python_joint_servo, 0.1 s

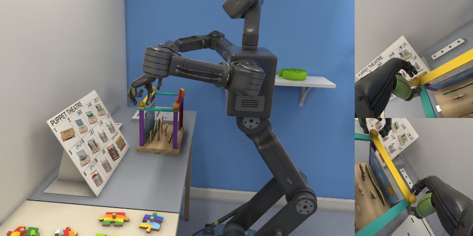R joints 125 69 -123 118 90 -49 18, 456 -255 1028, -1 1 -100, 86 51 0, 37, tips 15 20 124, 24 73 126, 6 73 125, -10 41 66, -22 39 59. L joints 103 22 -96 114 63 -87 97, 460 16 1029, 1 -1 -100, -100 -6 -1, 37, tips 15 -21 124, 24 -73 125, 7 -73 126, -10 -40 66, -21 -39 60. Torso joints 429. Base. Camera 166 1315 1413, 10 -94 -32, -99 -11 2
right.servo_j([2.175, 1.211, -2.154, 2.053, 1.564, -0.847, 0.314])
right.gripper.move(0.037)
right.move_thumb(0.015, 0.020, 0.124)
right.move_index(0.024, 0.073, 0.126)
right.move_middle(0.006, 0.073, 0.125)
right.move_ring(-0.010, 0.041, 0.066)
right.move_little(-0.022, 0.039, 0.059)
left.servo_j([1.795, 0.385, -1.684, 1.988, 1.098, -1.518, 1.700])
left.gripper.move(0.037)
left.move_thumb(0.015, -0.021, 0.124)
left.move_index(0.024, -0.073, 0.125)
left.move_middle(0.007, -0.073, 0.126)
left.move_ring(-0.010, -0.040, 0.066)
left.move_little(-0.021, -0.039, 0.060)
torso.move(0.429)
base.move(0.000, 0.000, 0.000)

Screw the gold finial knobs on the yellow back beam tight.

right.servo_j([1.986, 1.224, -1.945, 1.928, 1.851, -0.904, -0.241])
right.gripper.move(0.038)
right.move_index(0.024, 0.072, 0.125)
right.move_middle(0.006, 0.072, 0.125)
right.move_little(-0.021, 0.039, 0.059)
left.servo_j([1.801, 0.271, -1.687, 1.899, 1.168, -1.716, 1.993])
left.move_middle(0.007, -0.073, 0.125)
